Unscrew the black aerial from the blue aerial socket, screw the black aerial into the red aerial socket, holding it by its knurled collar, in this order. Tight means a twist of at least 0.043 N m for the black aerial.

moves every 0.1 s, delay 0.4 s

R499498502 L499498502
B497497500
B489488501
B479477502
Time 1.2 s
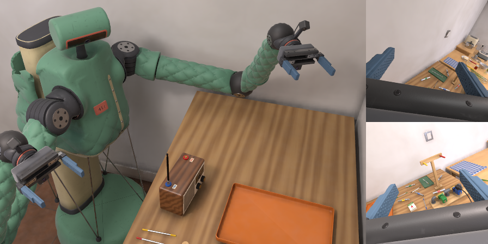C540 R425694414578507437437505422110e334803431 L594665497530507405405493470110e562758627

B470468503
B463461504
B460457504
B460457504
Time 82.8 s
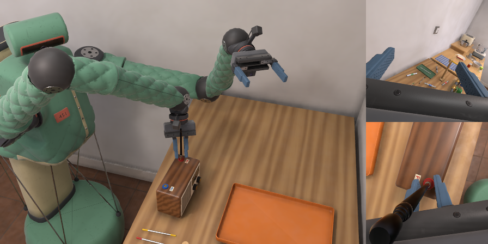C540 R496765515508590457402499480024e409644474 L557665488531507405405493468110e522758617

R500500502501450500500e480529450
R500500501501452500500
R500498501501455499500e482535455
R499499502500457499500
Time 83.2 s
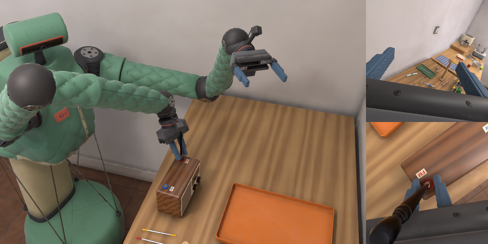C540 R496765515534590473437499422024e400647460 L557665488531507405405493468110e522758617

R499498503500459499500
R499499502500460500500
R499499502501461500500e498548467
R498499502501461500500
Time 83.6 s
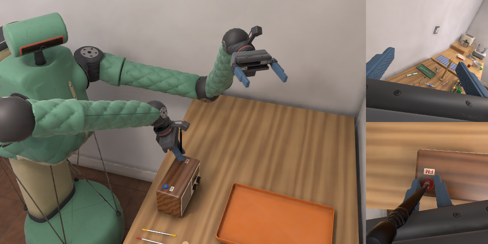C540 R497765516543590500500500400024e390658441 L557665488531507405406493468110e522758617

R498499502500460500500
R498499502500460500500
R498499503500458500500e517546487
R497499502500455500500
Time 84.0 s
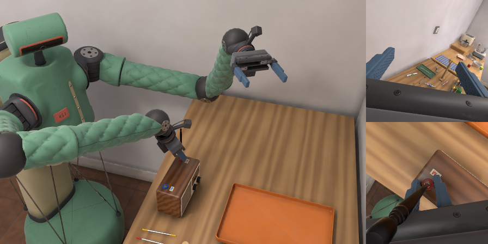C540 R497765516537590524554500416024e385674427 L557665488531507405406493468110e522758617

R497499502500453500500e527539499
R497500502500450500500
R497499502500448500500e537530511
R497499501500448500500
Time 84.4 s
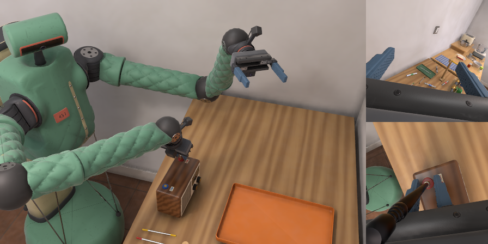C540 R496765517517590540592500460024e388692418 L557665488531507405406493468110e522758617

R497499500500449500500e540518520
R497499500500450500500
R497499500500449500500e539510525
R498499500499449500500
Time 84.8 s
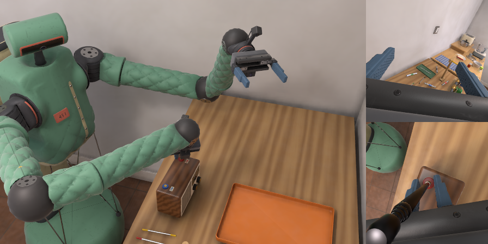C540 R495765517487590541595500531024e398705419 L557665488531507405406493468110e522758617

R499499499499449500500e533502526
R499499499499456500500e525487525
R499498499499467500500e517484520
R498498499499481500500
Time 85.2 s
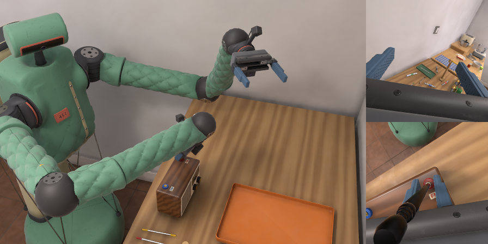C540 R494765516463590523551499586024e412710427 L557665488531507405406493468110e522758617

hold
R499499499500498499500
hold
hold
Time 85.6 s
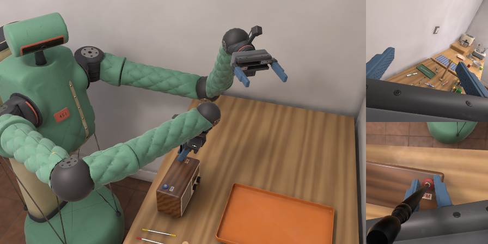C540 R494765516456590499497500600024e421705435 L557665488531507405405493468110e522757617

R499499500500500500475
hold
hold
hold
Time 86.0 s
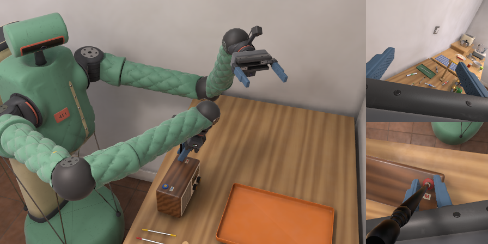C540 R494765516457590497493500600024e421705436 L557665488531507405406493468110e522758617

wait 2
R499498500500505500500
R499498500500513500500e500502499
R499498501500522500500
R499498501500531500500
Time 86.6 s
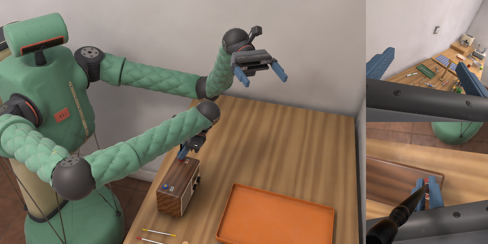C540 R494765516457590497493500600008e421705436 L557665488531507405406493468110e522758617

R499498501500537500500e487503488
R499498501500539500500
R499498501499539500500
R500498501499539500500e481498487
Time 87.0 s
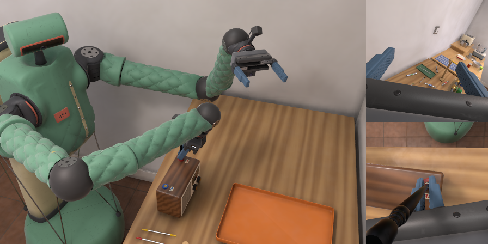C540 R494765516457590505510500599008e419705435 L557665488531507405405493468110e522757617

R500498501500539500500
R500498501500539500500e480493489
R501498501500539501500
R501498501499539501500
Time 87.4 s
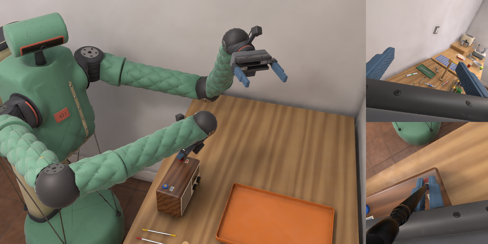C540 R494765517465590526559500581008e412704428 L557665488531507405406493468110e522758617

R501498500499539500500e480488493
R501498500500539500500
R501498499500539500500e482478499
R501498499499539500500
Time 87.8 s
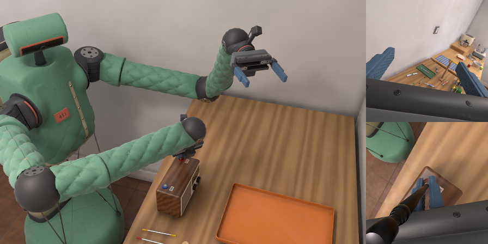C540 R495765517484590541593500537008e401700422 L557665488531507405405493468110e522758617

R501498499499539501500
R500498499500538501500e492463515
R500498499500538500500
R500498498499539500500
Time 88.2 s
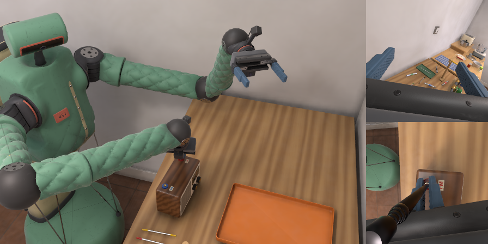C540 R496766517508590544599500483008e391692420 L557665488531507405405493468110e522758617

R500498498499539501500e504445541
R500498498499539501500
R500498498499539501500
R499498498499539500500
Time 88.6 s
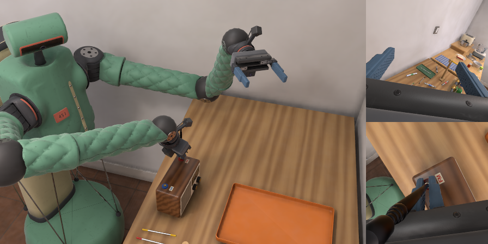C540 R496766517529590534575500434008e385675426 L557665488531507405405493468110e522758617

R499498498500539500500e517473542
R499498498500539500500e521499516
R499498497500538500500e524518496
R498498497500539500500e528524492
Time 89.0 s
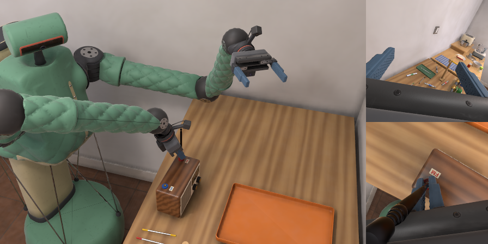C540 R497766516542590513529501404008e386651445 L557665488531507405405493468110e522758617

R497498498500539500500
R498498499500538500500
R498498500500539500500
R497498500500539499500
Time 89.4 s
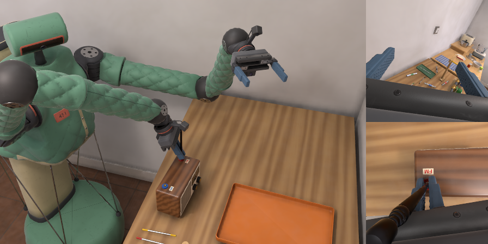C540 R497765516542590488474500403008e391645456 L557665488531507405405493468110e522758617

R498498500500539499500e527507519
R498498500500538500500e527516507
R498498500500534500500
R498498500500528499500
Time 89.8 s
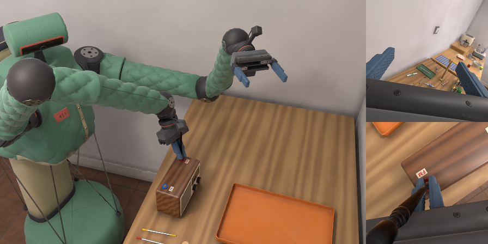C540 R496766515529590468427500432008e400644464 L557665488531507405406493468110e522758617

R498498500500518499500
hold
R498498500501502500500
hold
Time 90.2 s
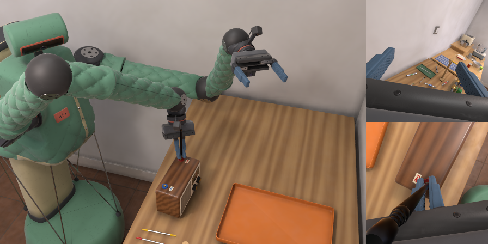C540 R496765514509590457402500479008e408646471 L557665488531507405406493468110e522758617

R499498500500500500500
R499498500500500500516
hold
hold
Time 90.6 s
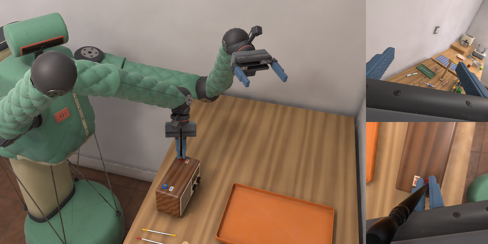C540 R496766514502590456400500495008e410646473 L557665488531507405406493468110e522758617

hold
hold
hold
R499498500500494500500
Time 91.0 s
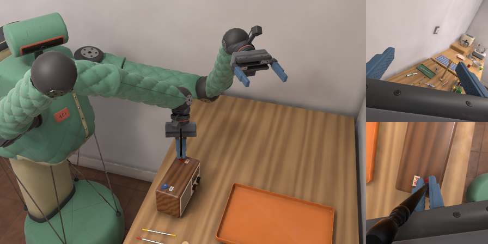C540 R496766514502590456400500496012e410646473 L557665488531507405406493468110e522758617

R499498500500483500500
R499499500500470499500
R500499500500459499500e487510470
R500499500500451500500
R501498501500449500500e480519456
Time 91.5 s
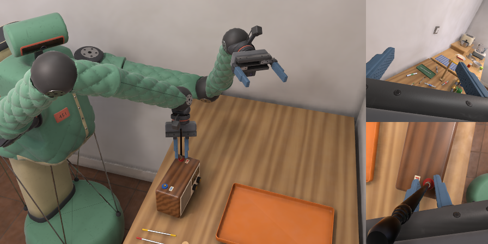C540 R496765515503590456400500493024e410646473 L557665488531507405406493468110e522758617

R501499502501450500500e479523454
R500498502501450500500
R499499502500451500500e479533453
R500499501500454499500
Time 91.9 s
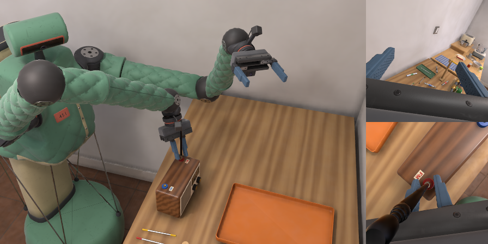C540 R496765515525590464419500442024e403648462 L557665488531507405405493468110e522758617

R499499502501457499500e486537461
R499499502501460500500
R499498503500460500500
R498499502500460500500
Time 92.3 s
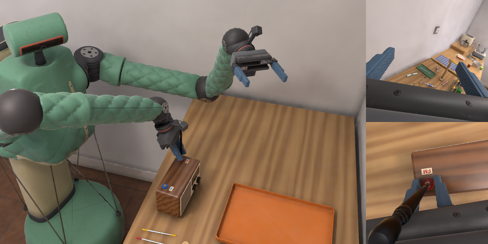C540 R497765516542590490477500403024e393657443 L557665488531507405406493468110e522758617

R498499502501460500500
R498499502501460500500e506549477
R499499502500460500500
R498498502500458500500
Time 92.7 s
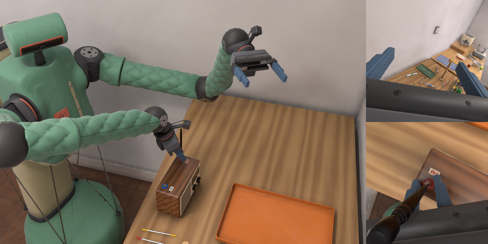C540 R497765516541590515535500406024e386671429 L557665488531507405406493468110e522758617

R498499502500456500500e521545492
R497499502500452500500e527539499
R497499503500449500500
R497499502501449500500e536528511
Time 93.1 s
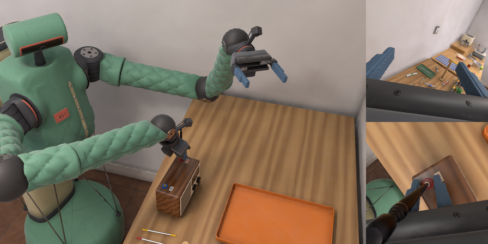C540 R496765517526590535580500441024e387689419 L557665488531507405406493468110e522758617

R497499501500449500500
R497499500500448500500e540518520
R497499500500448500500
R498499500500449500500e537510524
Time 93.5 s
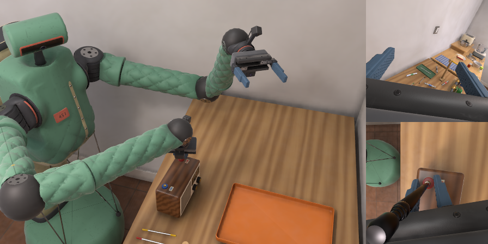C540 R495765517498590543600500503024e395704418 L557665488531507405406493468110e522758617

R498499500499449500500
R498498499499450500500e532503525
R499499499499455500500e525488525
R499498499499467499500e517484520
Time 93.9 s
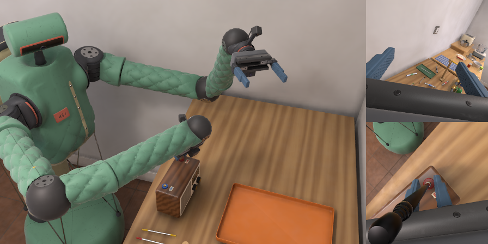C540 R495765516470590532572500569024e409710425 L557665488531507405406493468110e522758617

R498498499499480499500
R498498499500492500500
R499499499
hold
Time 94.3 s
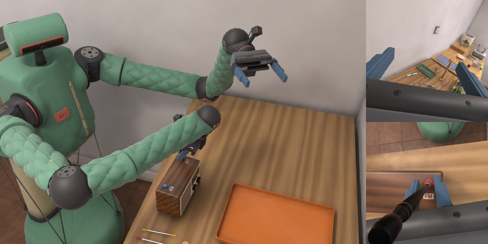C540 R494765516456590505511500599024e420708434 L557665488531507405406493468110e522757617

hold
R499499500500500500475
R499500500
hold
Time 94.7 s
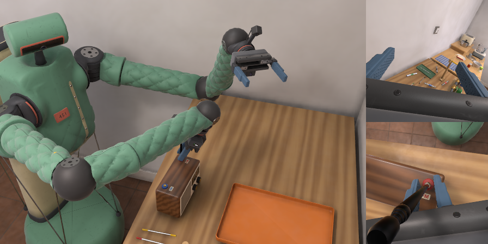C540 R494765516456590497493500600024e422706436 L557665488531507405406493468110e522758617

R499499500500502499500
R499498501500509499500e500503499
R499498501500517500500
R499498501500527500500e493502493
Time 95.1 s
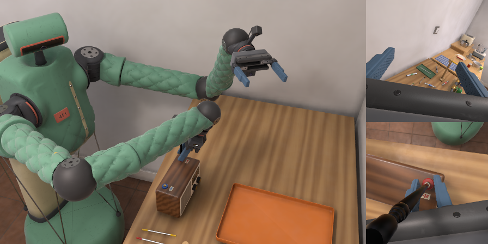C540 R494766516456590497493500600014e422706436 L557665488531507405406493468110e522758617

R499498502500535500500
R499498502499538500500
R499498501499538500500e483501486
R500498501500538500500
